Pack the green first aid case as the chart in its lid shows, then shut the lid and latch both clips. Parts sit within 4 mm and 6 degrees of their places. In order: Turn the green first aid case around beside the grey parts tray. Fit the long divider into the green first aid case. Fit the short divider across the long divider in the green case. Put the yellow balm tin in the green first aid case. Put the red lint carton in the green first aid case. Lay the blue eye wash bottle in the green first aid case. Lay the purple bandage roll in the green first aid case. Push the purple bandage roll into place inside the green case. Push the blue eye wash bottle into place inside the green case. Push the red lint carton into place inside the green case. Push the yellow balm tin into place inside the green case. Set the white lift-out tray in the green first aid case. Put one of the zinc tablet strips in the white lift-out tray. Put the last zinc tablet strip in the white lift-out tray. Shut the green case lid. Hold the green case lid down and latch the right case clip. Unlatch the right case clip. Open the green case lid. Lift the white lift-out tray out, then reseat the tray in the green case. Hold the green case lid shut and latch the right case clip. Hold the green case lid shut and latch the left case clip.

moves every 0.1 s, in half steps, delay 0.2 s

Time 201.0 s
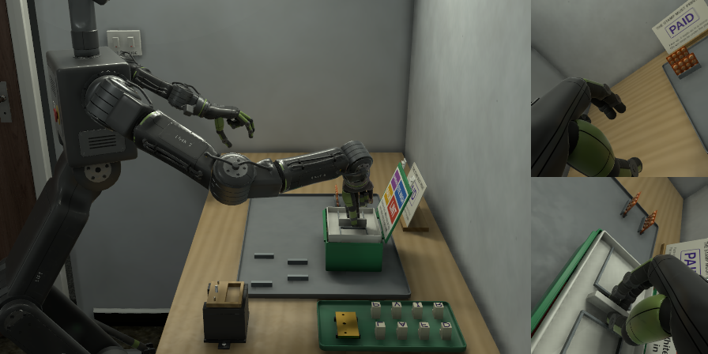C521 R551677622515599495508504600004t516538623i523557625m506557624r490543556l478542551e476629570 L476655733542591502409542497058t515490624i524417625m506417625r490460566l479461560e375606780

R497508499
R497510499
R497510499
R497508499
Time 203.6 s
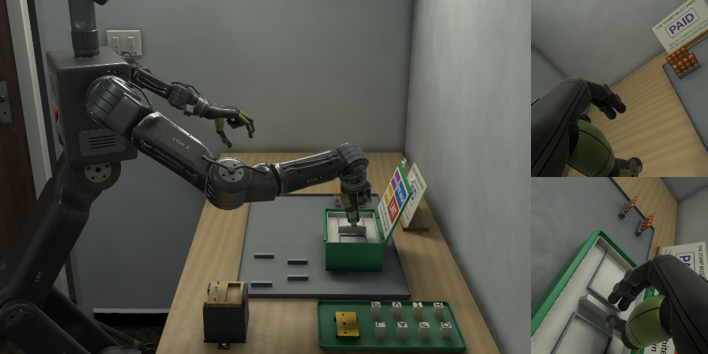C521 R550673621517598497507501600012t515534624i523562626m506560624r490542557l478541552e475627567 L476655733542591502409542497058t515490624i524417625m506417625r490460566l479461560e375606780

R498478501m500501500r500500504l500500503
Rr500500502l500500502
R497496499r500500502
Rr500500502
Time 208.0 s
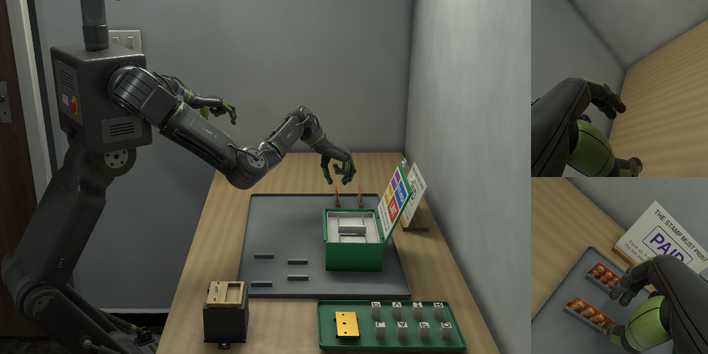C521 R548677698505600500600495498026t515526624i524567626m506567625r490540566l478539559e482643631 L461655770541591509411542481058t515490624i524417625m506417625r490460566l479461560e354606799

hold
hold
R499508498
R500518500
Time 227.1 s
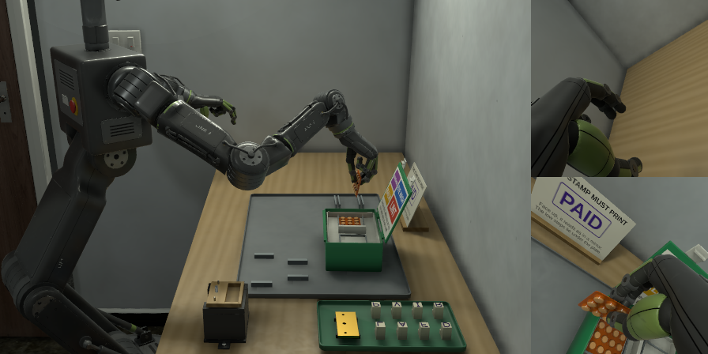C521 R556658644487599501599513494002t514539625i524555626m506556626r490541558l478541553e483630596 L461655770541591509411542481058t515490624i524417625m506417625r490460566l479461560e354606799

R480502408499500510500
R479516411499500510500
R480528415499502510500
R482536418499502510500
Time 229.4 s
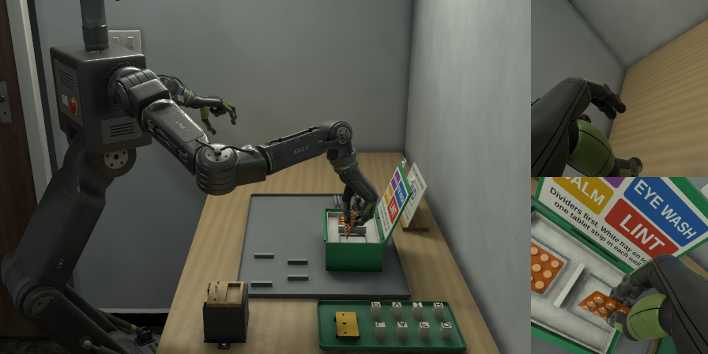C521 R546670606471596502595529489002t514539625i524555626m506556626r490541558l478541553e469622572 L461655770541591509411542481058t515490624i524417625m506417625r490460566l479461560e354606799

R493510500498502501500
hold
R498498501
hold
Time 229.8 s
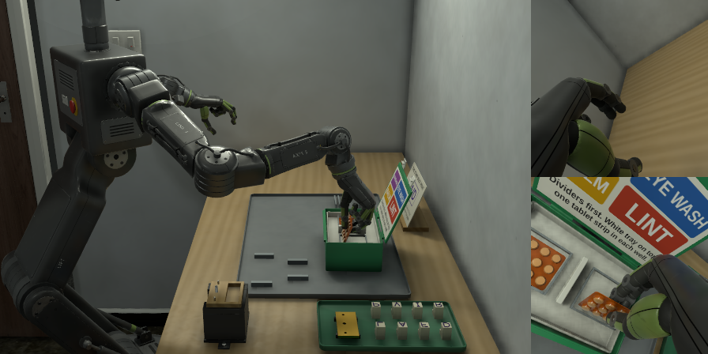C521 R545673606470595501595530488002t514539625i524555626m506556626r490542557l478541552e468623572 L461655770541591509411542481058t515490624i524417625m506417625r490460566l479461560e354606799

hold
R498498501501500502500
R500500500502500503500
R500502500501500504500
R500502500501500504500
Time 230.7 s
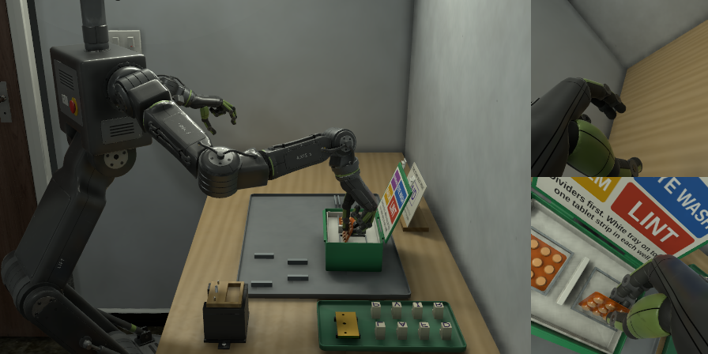C521 R546675606466594502593534488002t515539625i524555626m506556626r490542557l478541552e470625575 L461655770541591509411542481058t515490624i524417625m506417625r490460566l479461560e354606799

R497498502501500497500t501503499i500499499m500499499
R497498502499500496500t500499500i500501500m500501500
R497498499499500496500t500497500i500503500m500504500
R497496499499500496500t500495500i500505500m500505500
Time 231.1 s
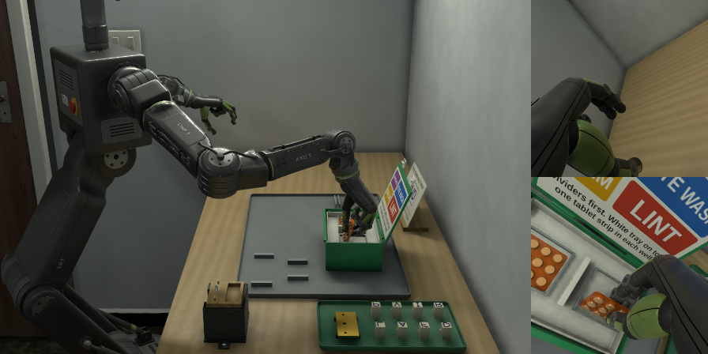C521 R546675606467595502594533488003t515538625i524556626m506556626r490542557l478541552e470625574 L461655770541591509411542481058t515490624i524417625m506417625r490460566l479461560e354606799

R498496501499500496500t500483499i500515499m500515500r500499504l500500502
R498498501499500496500t500487499i500512499m500511500l500499503
R500500500499500496500t500491499m500507500
R503502501500500493500t500498499i500502500r500500502l501497504
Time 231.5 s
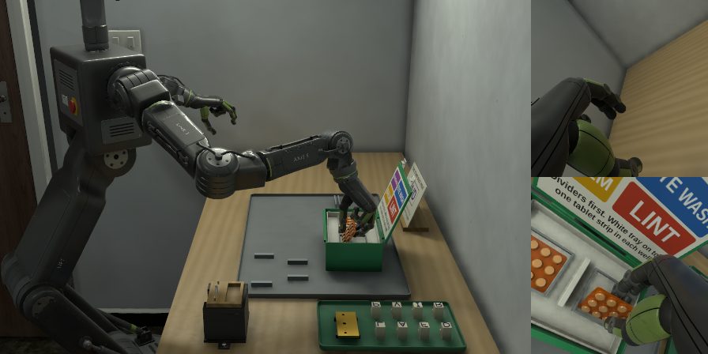C521 R546675606470595502595530488027t514526625i524567625m506569626r490541560l478541554e469625573 L461655770541591509411542481058t515490624i524417625m506417625r490460566l479461560e354606799

R504506499499500491500t501501500r500500502l501498503
R504508499499500491500l501499503
R507508500499500491500r500500502
R506510501499500491500r500500502
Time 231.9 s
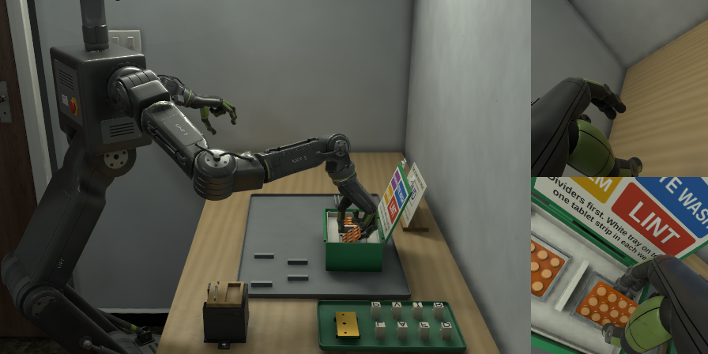C521 R548677606476597502596524488030t515524624i524569625m506570626r490541563l479538557e467626573 L461655770541591509411542481058t515490624i524417625m506417625r490460566l479461560e354606799

R504510499499500491500r500500502l500500501
R507506500500500493500
R507502500r500499501l500501501
R507500500r500499501
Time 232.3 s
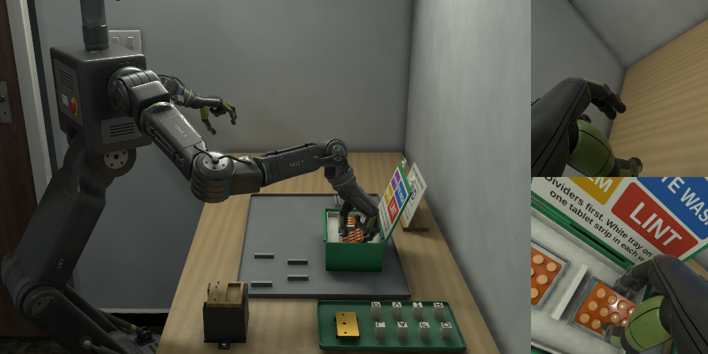C521 R550680606481598501597519488030t515525625i524569625m506570626r490541565l479538559e466627573 L461655770541591509411542481058t515490624i524417625m506417625r490460566l479461560e354606799

R504498499
R504496499
R503494498
R502494499
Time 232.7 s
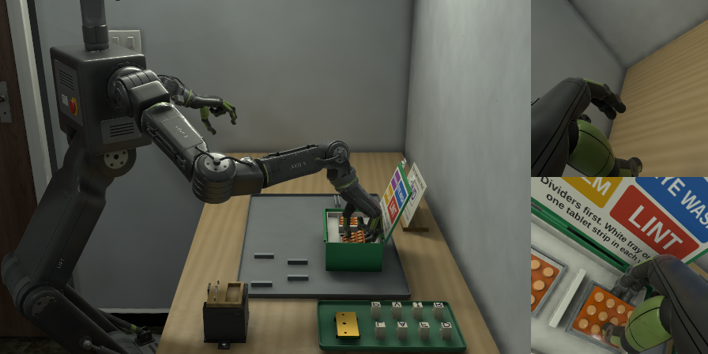C521 R552680606482598501598518488030t515525625i524569625m506570626r490540566l479539559e467628574 L461655770541591509411542481058t515490624i524417625m506417625r490460566l479461560e354606799

R498486501
R492476503
R489462502e497476485
R488452500
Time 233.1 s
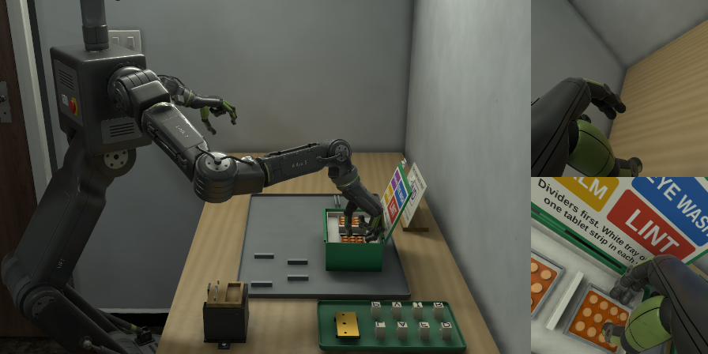C521 R552677606482598501598518488030t515525625i524569625m506570626r490540566l479539559e468627573 L461655770541591509411542481058t515490624i524417625m506417625r490460566l479461560e354606799

R488452500
R491460501
R494474502
hold
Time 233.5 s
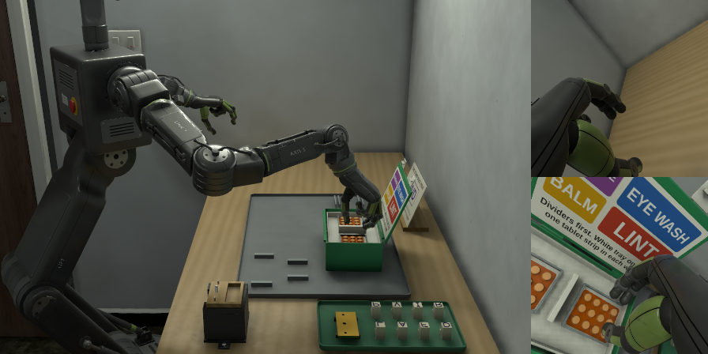C521 R550668606482598501598518488030t515525625i524569625m506570626r490540566l479539559e468621571 L461655770541591509411542481058t515490624i524417625m506417625r490460566l479461560e354606799

hold
hold
R503484498499498496500t500495500i500505500m500505500
R512466497500498493500
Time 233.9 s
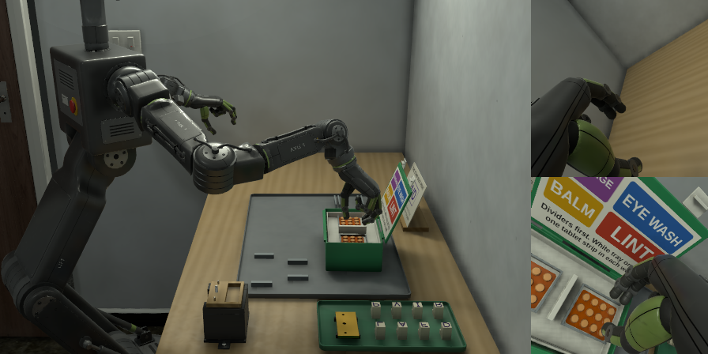C521 R550667606482598501598518488030t515525625i524569625m506570626r490540566l479539559e468621570 L461655770541591509411542481058t515490624i524417625m506417625r490460566l479461560e354606799

R522442497498500489500
R531426499498500487500
R537414497499498484500
R538408496498496482500
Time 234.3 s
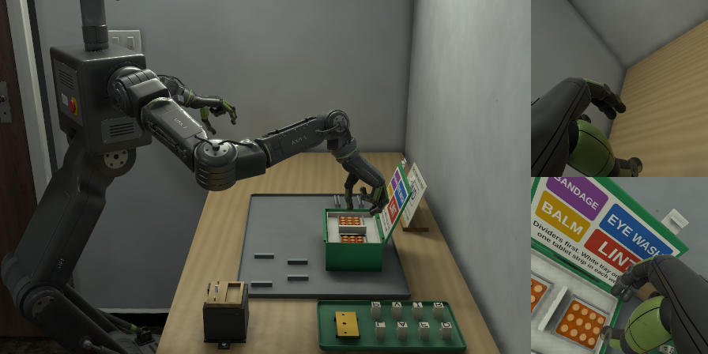C521 R555657606489599500599511488039t515520625i524574625m506574626r490540566l479539559e470618571 L461655770541591509411542481058t515490624i524417625m506417625r490460566l479461560e354606799

R540406495498498482500
R540408495498498482500
R538412496498498482500
R538422496498498482500
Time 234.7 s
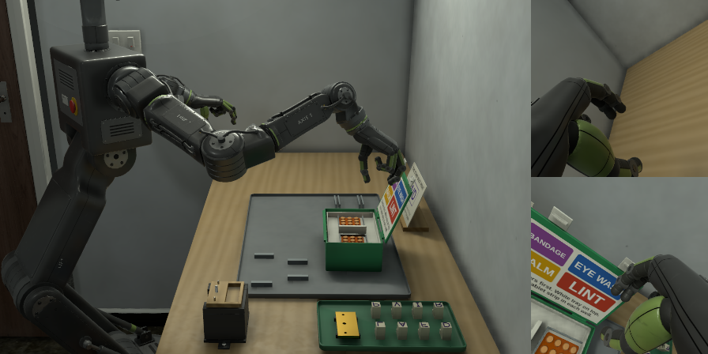C521 R565637605502600499600498490040t515520625i524574625m506574626r490540566l479539559e475614574 L461655770541591509411542481058t515490624i524417625m506417625r490460566l479461560e354606799

R538454496498498482500
R538492496498498482500
R536530496499498484500
R531556496500498486500
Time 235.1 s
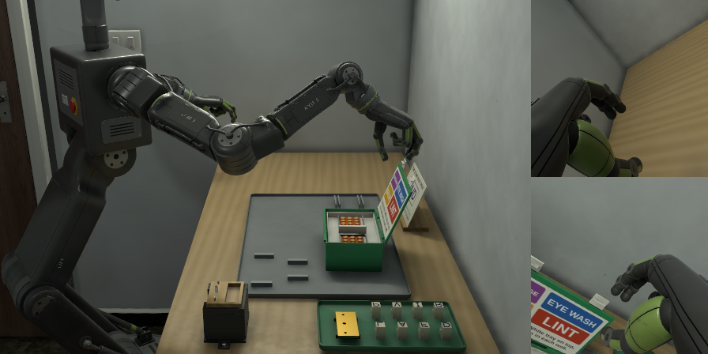C521 R574627604514599498599485492040t515520625i524574625m506574626r490540566l479539559e479614578 L461655770541591509411542481058t515490624i524417625m506417625r490460566l479461560e354606799

R522554497500498488500
R514536500499500491500
R506518501
hold
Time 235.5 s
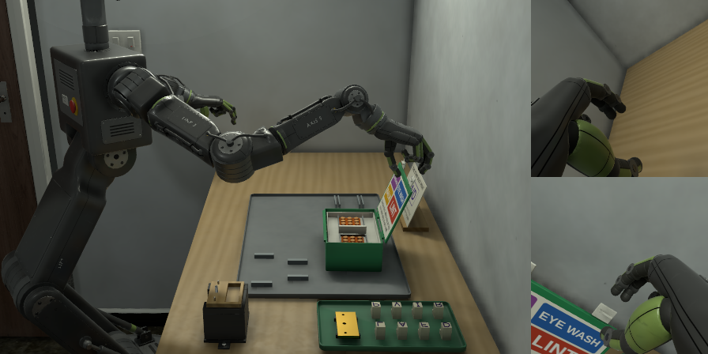C521 R581638603523597498597477493040t515520625i524574625m506574626r490540566l479539559e477618579 L461655770541591509411542481058t515490624i524417625m506417625r490460566l479461560e354606799

R497496499
hold
R497498499
R494508502
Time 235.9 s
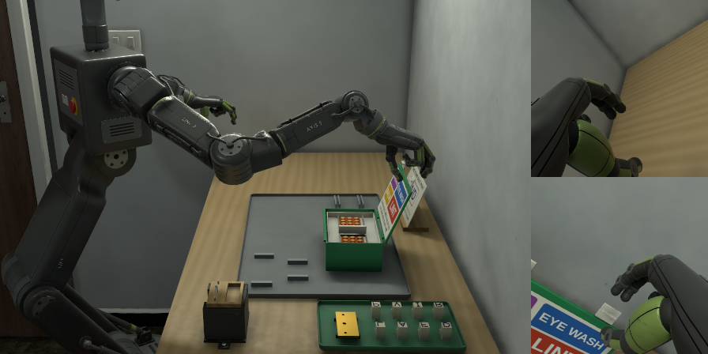C521 R581639604523597498597477493040t515520625i524574625m506574626r490540566l479539559e477619579 L461655770541591509411542481058t515490624i524417625m506417625r490460566l479461560e354606799

R489520502
R485530503
R482534502
R482534502
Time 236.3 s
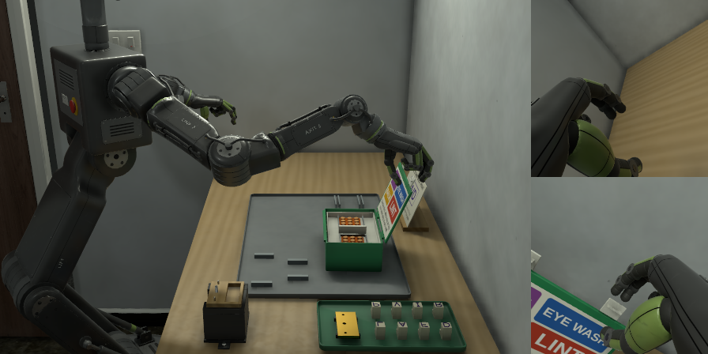C521 R579644604523597498597477493040t515520625i524574625m506574626r490540566l479539559e475620577 L461655770541591509411542481058t515490624i524417625m506417625r490460566l479461560e354606799

R482528502501500497500t500507500i500495500m500494500
R482518502
R481508503499500498500i500501500m500494500
R478498503499502496500i500499500m500498499
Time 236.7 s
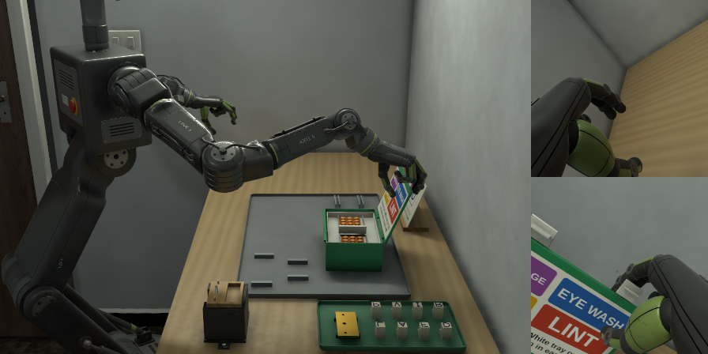C521 R576650604524597498597476493032t515524625i524571625m506570626r490540566l479539559e472622575 L461655770541591509411542481058t515490624i524417625m506417625r490460566l479461560e354606799

R476490504499504496500t500506499i500496500m500497499r500500498l500500499
R473486506498504494500t500507498i500494499r500500497l501500497e481488479
R468486507499506491500m500497499
R463490505498508489500t500504499i500497499m500497499r500500497
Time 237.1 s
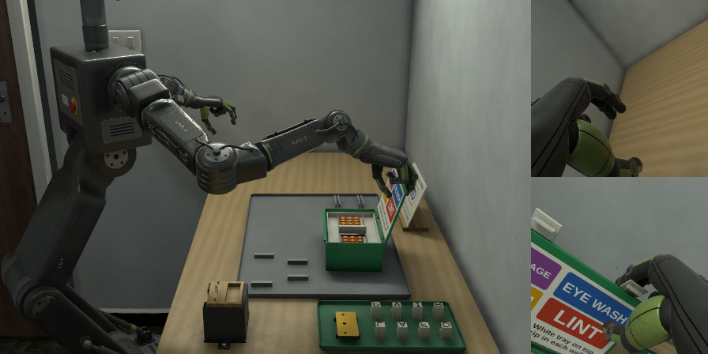C521 R572649604528596496596472491022t515530624i524568625m506567625r490540564l479539558e468621571 L461655770541591509411542481058t515490624i524417625m506417625r490460566l479461560e354606799

R460492505498508489500t500495502i500500501m500500501r500500502l500500502
R461492506498508487500t500494502r500500502l500500502
R460492505497510485500t500495501m500501501
R461496502496512486500r500500502l500500502
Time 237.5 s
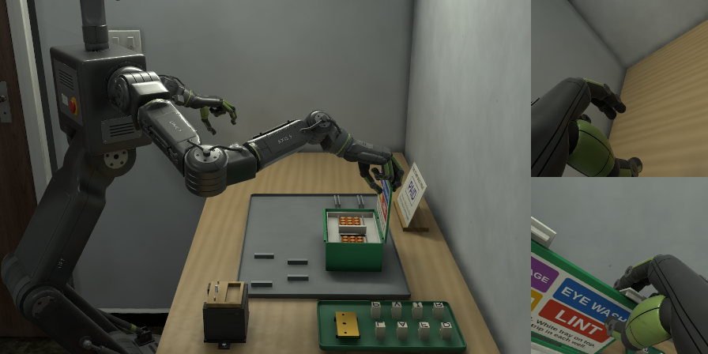C521 R564648605536593494592464485022t515529624i524566625m506566625r490540564l479539558e462622567 L461655770541591509411542481058t515490624i524417625m506417625r490460566l479461560e354606799

R464498500496514483500l500500501
R461502499495512482500
R457506500494510480500e460536500
R449512503493506476500e447540499
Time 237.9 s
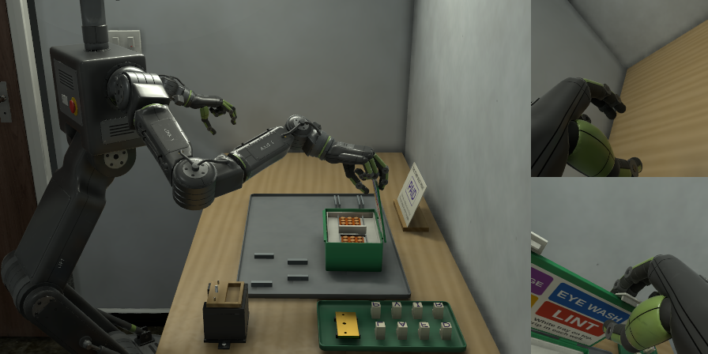C521 R557648605546588488585452478024t515528624i524567626m506566626r490540566l479539560e455630567 L461655770541591509411542481058t515490624i524417625m506417625r490460566l479461560e354606799

R443520504492502474500
R440526506492500474500
R441528505492500477500t500497500i500503500m500503500
R446534505493500478500t500497500
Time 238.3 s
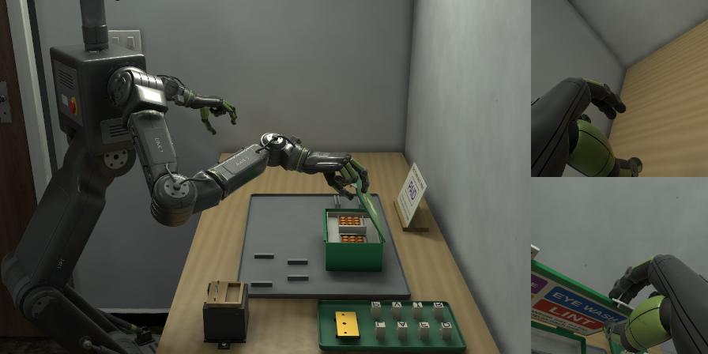C521 R546651605561577482574436479024t515527624i524567626m506566626r490540566l479539559e441640567 L461655770541591509411542481058t515490624i524417625m506417625r490460566l479461560e354606799

R450538504494500480500e428536519
R454542504493500483500e434530520
R463542503495500484500e443526523
R472544502497500488500e455524523
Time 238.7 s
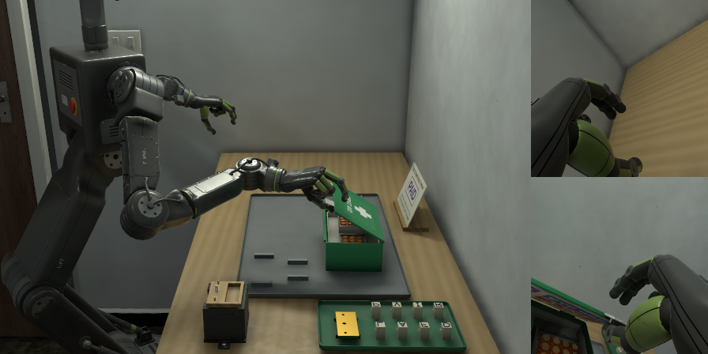C521 R535659606572566479564425482030t515524624i524569626m506569626r490540566l479539559e425648571 L461655770541591509411542481058t515490624i524417625m506417625r490460566l479461560e354606799

R481542500497500492500e467520519
R486540500497500492500e476516518
R487540499498500494500
R490536499499500496500
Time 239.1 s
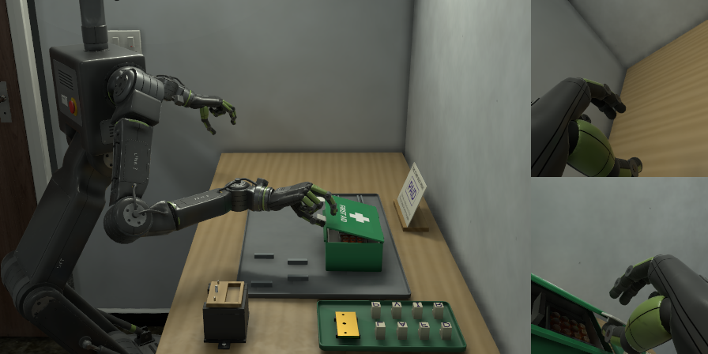C521 R531668607577560478558420484030t515524624i524569626m506569626r490540566l479539559e417653575 L461655770541591509411542481058t515490624i524417625m506417625r490460566l479461560e354606799

R493526500499500496500
R496516501
R497508499
R499506498
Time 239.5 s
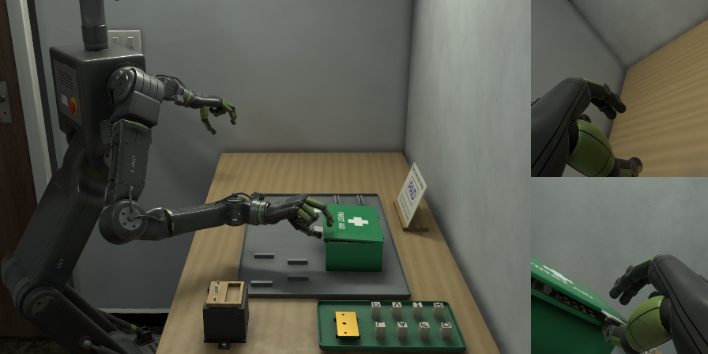C521 R529675607579558477555418484030t515524624i524569626m506569626r490540566l479539559e415655578 L461655770541591509411542481058t515490624i524417625m506417625r490460566l479461560e354606799

R497504499
R497504499
R497504499
R499504498
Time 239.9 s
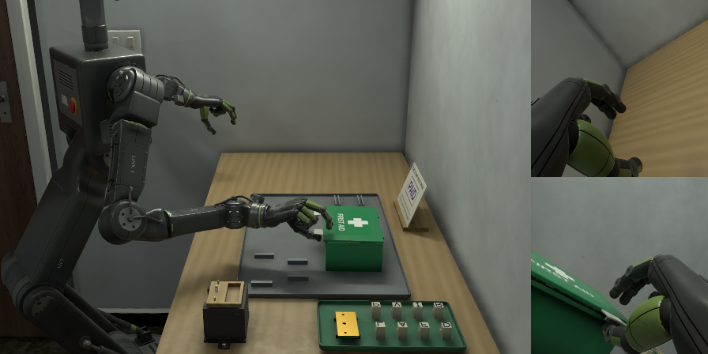C521 R529676607579558477555418484030t515524624i524569626m506569626r490540566l479539559e414655579 L461655770541591509411542481058t515490624i524417625m506417625r490460566l479461560e354606799

R498504501
R494506502
R488506500
R483504499499500503500
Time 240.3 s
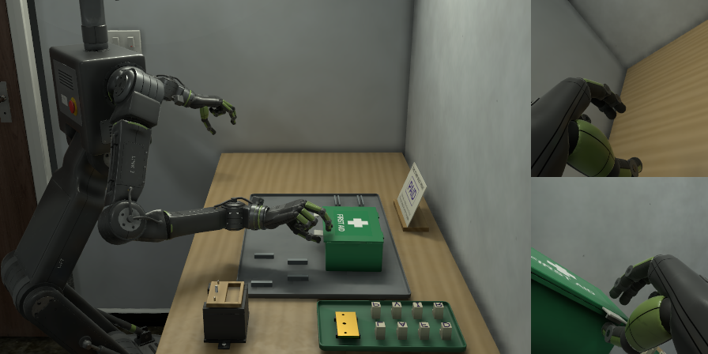C521 R528677607579558477555418484030t515524624i524569626m506569626r490540566l479539559e414655579 L461655770541591509411542481058t515490624i524417625m506417625r490460566l479461560e354606799

R478502500502500506500
R478498500503500508500
R479496502502500511500
hold
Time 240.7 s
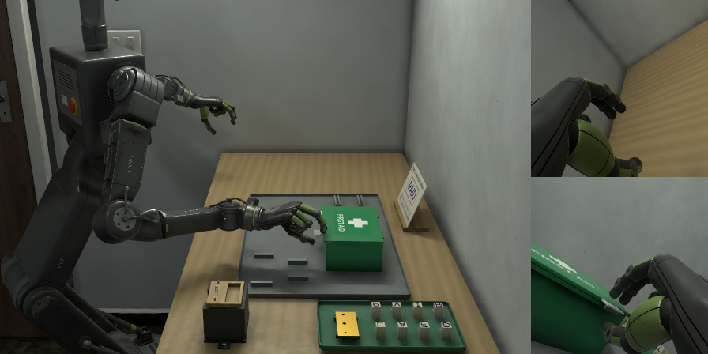C521 R524678607576561478559421484030t515524624i524569626m506569626r490540566l479539559e411654578 L461655770541591509411542481058t515490624i524417625m506417625r490460566l479461560e354606799

R496498501
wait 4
R502500499
hold
hold
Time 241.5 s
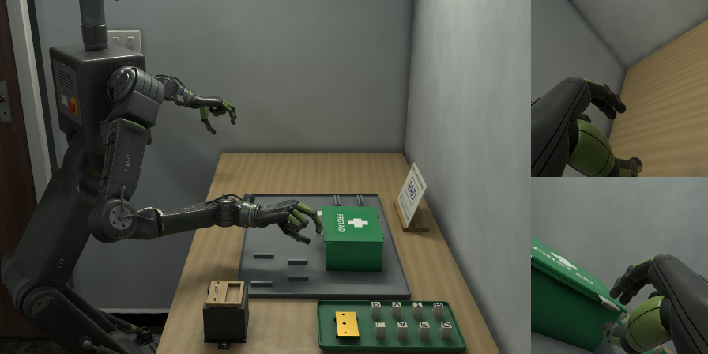C521 R522678607574563478561422483030t515524624i524569626m506569626r490540566l479539559e410654577 L461655770541591509411542481058t515490624i524417625m506417625r490460566l479461560e354606799

hold
R496494501
R488488500
R484474501
R482460502e492484484
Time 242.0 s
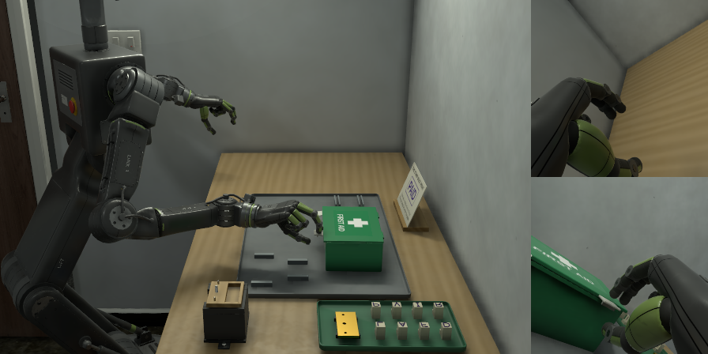C521 R522677607574563478561422483030t515524624i524569626m506569626r490540566l479539559e409653577 L461655770541591509411542481058t515490624i524417625m506417625r490460566l479461560e354606799

R484450501e494480480
R488446500e498482482
R492454503
R494470502
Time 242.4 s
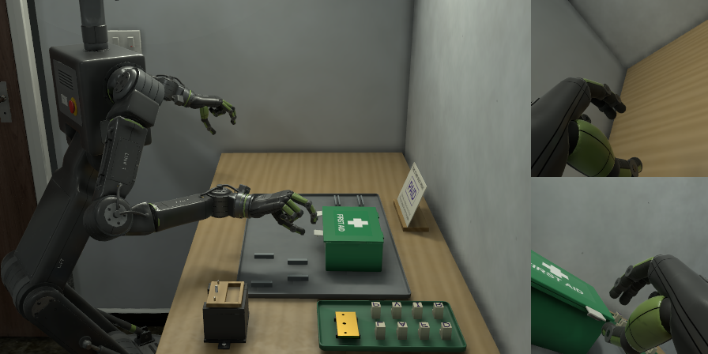C521 R519669607574563478561422483030t515524624i524569626m506569626r490540566l479539559e408649573 L461655770541591509411542481058t515490624i524417625m506417625r490460566l479461560e354606799

R497484499
hold
hold
hold
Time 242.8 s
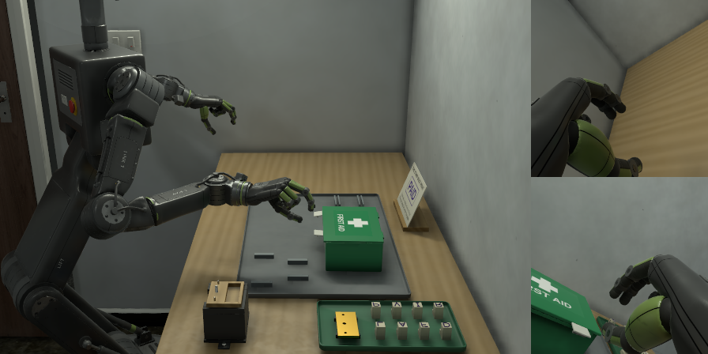C521 R518663607574563478561422483030t515524624i524569626m506569626r490540566l479539559e407648572 L461655770541591509411542481058t515490624i524417625m506417625r490460566l479461560e354606799

B500499497
B498495488
B496489474
B494483461
B493478449
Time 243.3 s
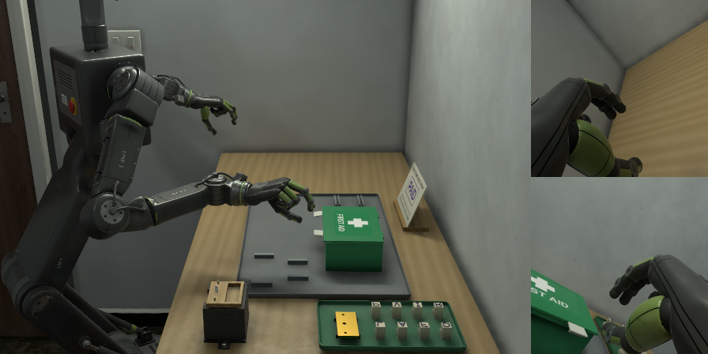C521 R516663603574563476560422482030t515524624i524569626m506569626r490540566l479539559e404649569 L463656767541591508411542483058t515490624i524417625m506417625r490460566l479461560e359606797

B491473439
B489470432
B488469428
B488468425
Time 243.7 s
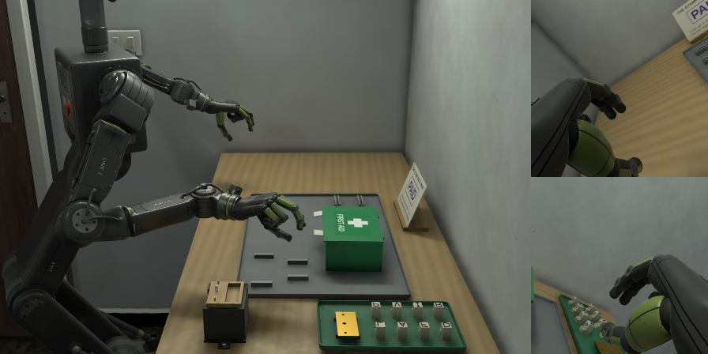C521 R506663572569563464557422472030t515524624i524569626m506569626r490540566l479539559e389648556 L481655742542591501409542498058t515490624i524417625m506417625r490460566l479461560e385606788

B488468425
B489469428
B490472434
B491475442
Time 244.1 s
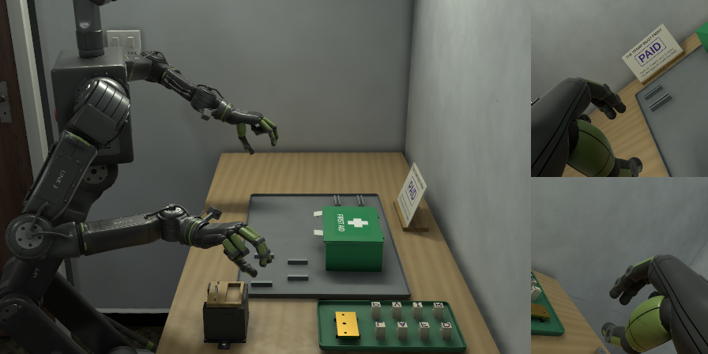C521 R484663532559563450549422460030t515524624i524569626m506569626r490540566l479539559e366648543 L497655704541591492411542518058t515490624i524417625m506417625r490460566l479461560e413606770

R501496504500500500500 B492479451
R499496506 B494484463
B497490477
B499496490
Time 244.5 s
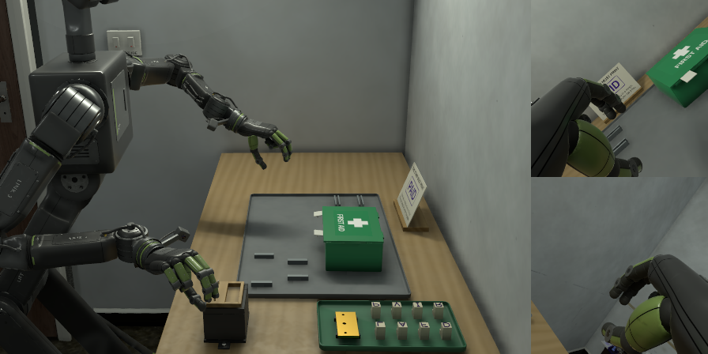C521 R461664506550563441542423452030t515524624i524569626m506569626r490540566l479539559e349648537 L502655673539591485415542533058t515490624i524417625m506417625r490460566l479461560e430606755

R502498503
hold
hold
hold
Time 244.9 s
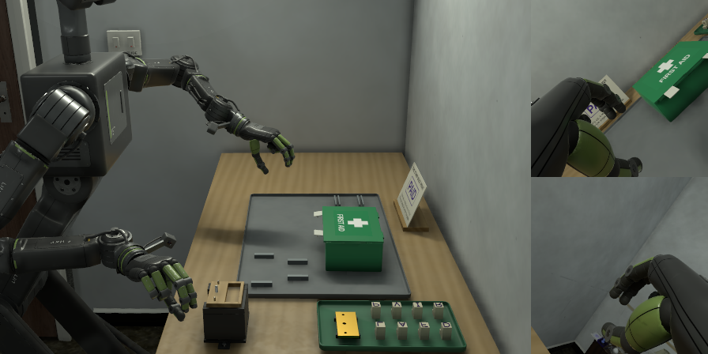C521 R457663502549563440540423451030t515524624i524569626m506569626r490540566l479539559e347649537 L503655669539591484416542535058t515490624i524417625m506417625r490460566l479461560e432606753

hold
R508500512500496500500t500499500i500501500m500501500 L504500492t500489500i500511500m500511500
R518500527501492502500 L513502487500502500500t500487500i500512500m500512500
R533500546502488503500 L523506477499504498500i500512500m500512500
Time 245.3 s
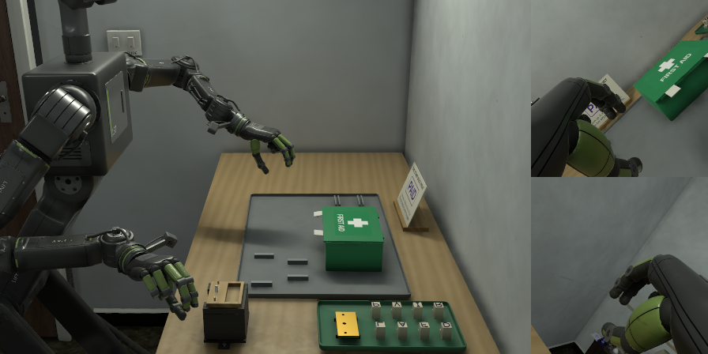C521 R457663503549563440541423451030t515524624i524570626m506569626r490540566l479539559e347649537 L503655668539591484416542535058t515490624i524417625m506417625r490460566l479461560e432606753

R544500560501484504500e528514491 L532506469499506498500t500490500i500513500m500512500
R551498570501480504500e536516489 L536508464499506498500t500491500i500513500m500512500
R553500573503478505500e539518491 L538508460499506498500t500491500i500512500m500512500
R551502574503478505500e543520493 L538508460499508498500t500490500m500506500
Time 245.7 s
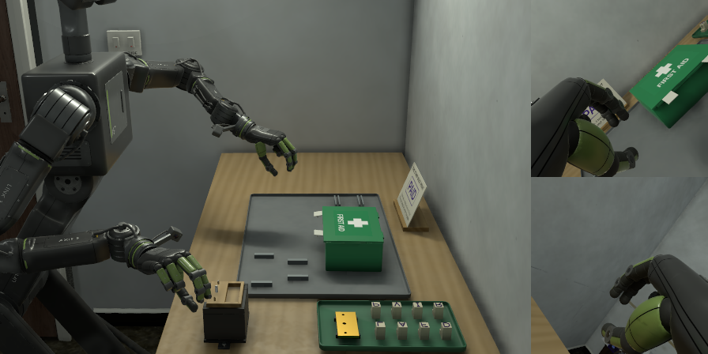C521 R465664514553565445547424456032t515524624i524570626m506570626r490540566l479539559e353652536 L509657663539590482418543537028t515476624i524433626m506433626r490460566l479461560e439609748

R552500576503478505500 L538508460498508497500t500500499i500502499m500501499
R553500577503476505500 L538508460498506497500t500495499i499504499m500503499r500500499l500500499
R552500576503476505500 L537508461499506498500t499500500i500501500m500501500r500500501l500501500
R552500576503478505500 L537508461499508498500t500495499i500503499m500503499r500500499l500500499
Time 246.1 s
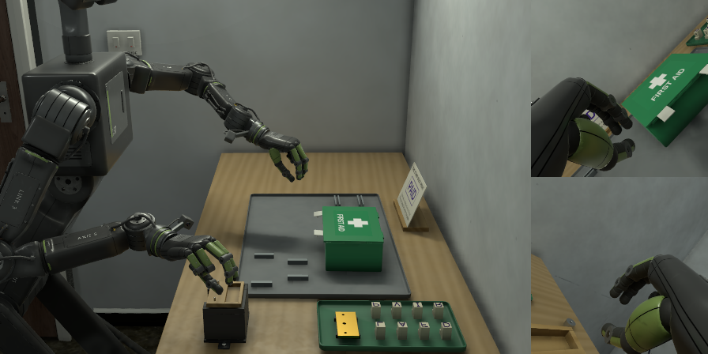C521 R477664531559568456557427462032t515524624i524570626m506570626r490540566l479539559e363657535 L518659654539590479421545541011t515468624i524442625m506441625r490460566l479461560e447611741

R553500573502478506500e559520502 L536508460498508497500t501492498i500504499m500504499r500500497l500500498
R553500573502478506500e562516500 L536508460498506497500t500500501i500499500m500501500r500500501l501500500
R551500574503478505500e563514504 L538506460499506498500t500498500i499500500m500501500r500499500
R552500576505478504500 L537506461499506498500t499502502i500497501m500498501r500500502l500500502
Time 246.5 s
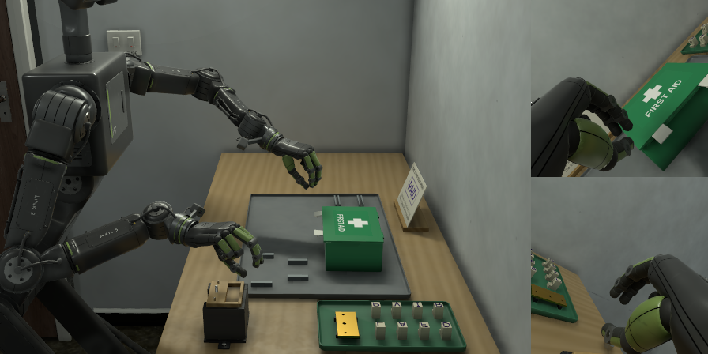C521 R489664548562571467565430472032t515524624i524570626m506570626r490540566l479539559e376662537 L526661645539589476424546545001t516462623i523446624m506445624r490460564l478461558e454614733

R552498576502478503500 L537506461499506496500
R551498574502478503500 L537508461498508497500
R552500576503478505500 L537506461498508497500
R554500575503478505500e571502513 L537506461499506498500
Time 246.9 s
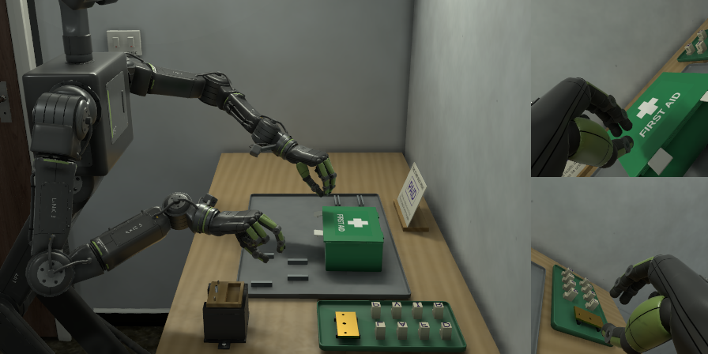C521 R501665565564574478571432482032t515524624i524570626m506570626r490540566l479539559e390665541 L535663637540588474427547549005t515464625i523444625m506443625r490460566l478461560e460615723

R554498575503478505500 L536506460499506498500
R553498573503478505500 L534506461499506498500
R551498574503478505500 L532506465499506496500
R554498575503478505500 L526504473
